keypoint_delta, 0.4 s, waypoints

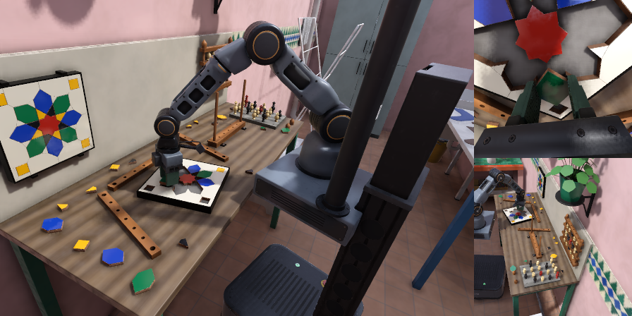R -168 512 732, -1 100 0, 54 0 -84, 42. Base. Camera 561, 5 50 87, 100 -10 0

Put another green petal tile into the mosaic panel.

R499510501505500492494500509
